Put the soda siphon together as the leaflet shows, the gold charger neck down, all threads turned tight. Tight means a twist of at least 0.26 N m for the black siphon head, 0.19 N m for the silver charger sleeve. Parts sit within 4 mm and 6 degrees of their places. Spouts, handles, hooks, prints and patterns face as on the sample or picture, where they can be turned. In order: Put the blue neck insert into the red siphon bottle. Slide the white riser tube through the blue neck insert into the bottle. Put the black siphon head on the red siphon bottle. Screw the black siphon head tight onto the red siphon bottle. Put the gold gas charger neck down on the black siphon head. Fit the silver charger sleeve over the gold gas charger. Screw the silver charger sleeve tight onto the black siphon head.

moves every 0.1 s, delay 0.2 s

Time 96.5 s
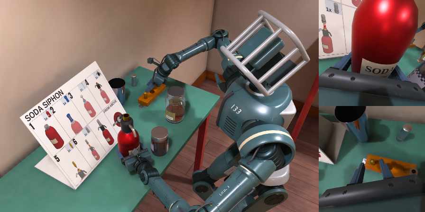C541 R484752565443582508513499599042e578696599 L465761473452517586587500549093e532730367

R494519500
R495514500
R497509501
R499505500
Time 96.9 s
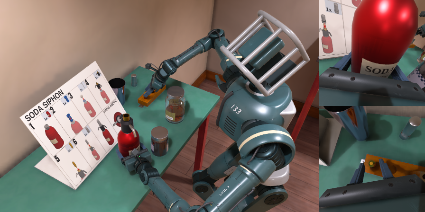C541 R481760565443582508513499599042e574696599 L465761473452517586587500549093e532730367

hold
R500500500
hold
R500500500500500500467
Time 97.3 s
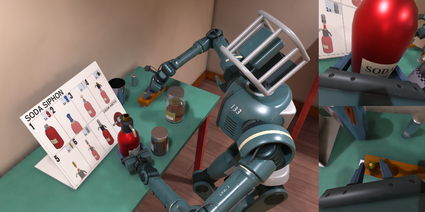C541 R481762565443582508513499599042e573696599 L465761473452517586587500549093e532731367

R500500500
hold
hold
hold
hold
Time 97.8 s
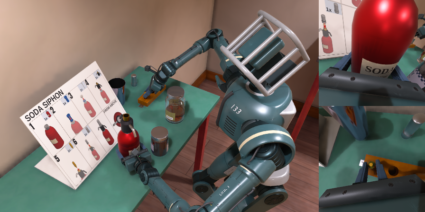C541 R481762565443582508513499599018e573696599 L465761473452517586587500549093e532730367

hold
hold
R500496500
R500492500
R500484500
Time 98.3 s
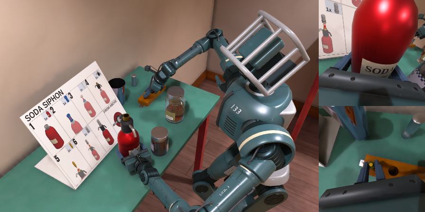C541 R481762565443582508513499599018e573696599 L465761473452517586587500549093e532730367

R500476500
R501469496500499500500
R502464491500497500500
R503460484500495500500
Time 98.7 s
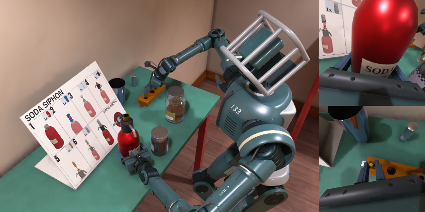C541 R481752564443582508513499599018e575695599 L465761473452517586587500549093e532730367

R504458476500493500500
R504458468500492500500
R504460463500492500500
R502462459500492500500
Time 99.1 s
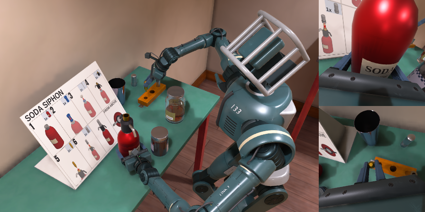C541 R483735555442582503503499600018e574693599 L465761473452517586587500549093e532731367

R501463457500492500500e473479493
R501465456500492499500e471473490
R500467455500493500500
R499469453499493500500
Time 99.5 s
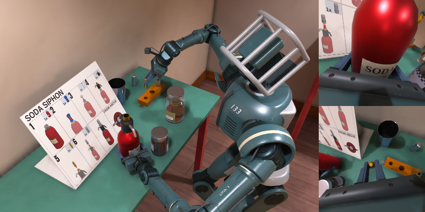C541 R483719537443582496492499600018e563685596 L465761473452517586587500549093e532731367

R499470452499493500500
R498471451500493500500
R497473450500493500500e470469472
R497475449500493500500e472469469
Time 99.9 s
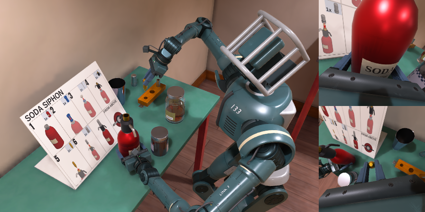C541 R483706517443582490482499598018e549673587 L465761473452517586587500549093e532730367

R496476449499493500500e473473467
R495478449499493500500e474477465
R494482449500493500500e476479463
R492487449500492501500e477484463
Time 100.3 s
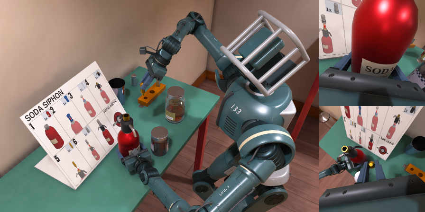C541 R481696495445582484472500596018e537661573 L465761473452517586587500549093e532731367

R490494453499491501500e479491466
R489501464499492500500
R489505475500495500500
R491506486500497501500
